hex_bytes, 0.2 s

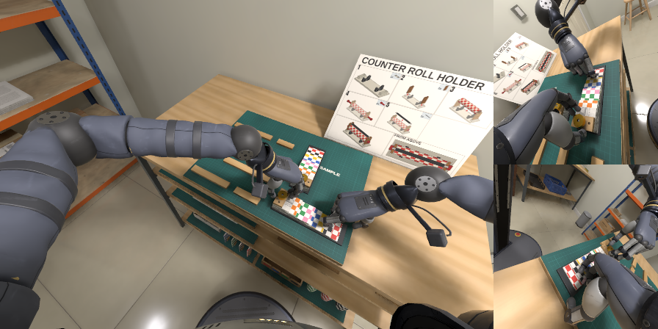R 258 535 214, -2 100 0, -100 -2 2, 34, tips 15 13 110, 15 80 110, 7 43 74, -10 40 66, -21 39 60. L 100 488 291, 0 100 0, -99 0 -11, 36, tips 15 -22 124, 24 -72 125, 7 -72 125, -10 -41 66, -21 -39 59. Base. Head -3 51. Camera 559, 0 78 63, 100 0 0

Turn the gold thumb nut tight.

8008008008008008009FF80080080080080080080080080080080080080080080080B8058067FA7ED476A05800800800800800800800800800800800800800800800800800800800800
